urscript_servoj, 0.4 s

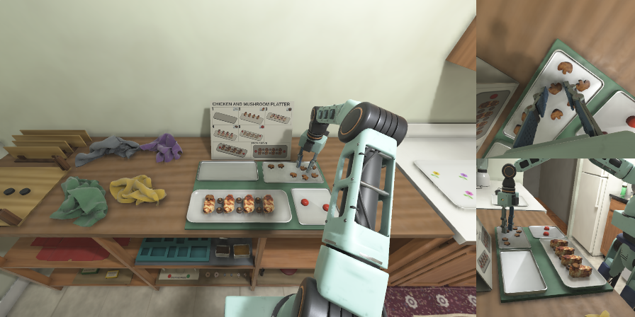R joints 27 61 20 62 -20 60 -146, 649 -183 919, 1 0 -100, -64 -77 0, 40. Torso joints 427. Base. Camera 3 135 1569, 73 0 -68, 1 -100 0
servoj([0.4627, 1.0696, 0.3487, 1.0805, -0.3530, 1.0409, -2.5521])
rq_move(181)
set_torso([0.427])
set_base([0.000, 0.000, 0.0000])

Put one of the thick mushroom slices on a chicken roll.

rq_move(201)
set_base([0.000, 0.000, -0.0001])
